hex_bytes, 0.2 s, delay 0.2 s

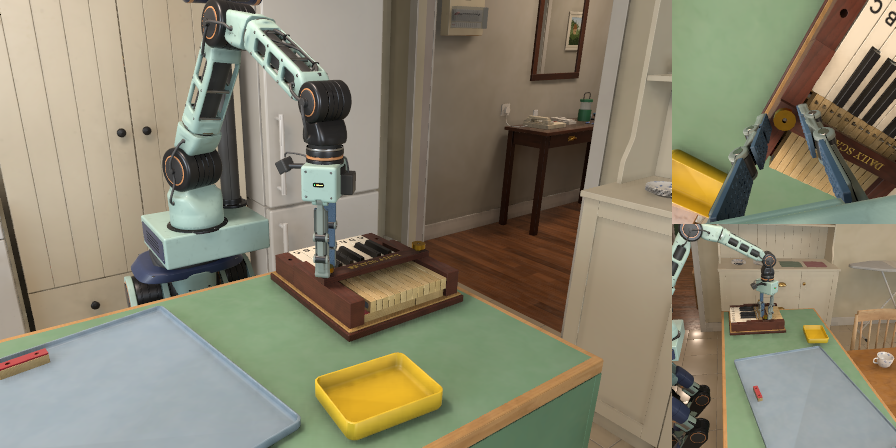R -20 363 859, 0 100 1, 21 -1 98, 38. Base. Camera 472, 0 32 95, 100 0 0

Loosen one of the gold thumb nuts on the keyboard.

8008008008007FB84DDFA800800800
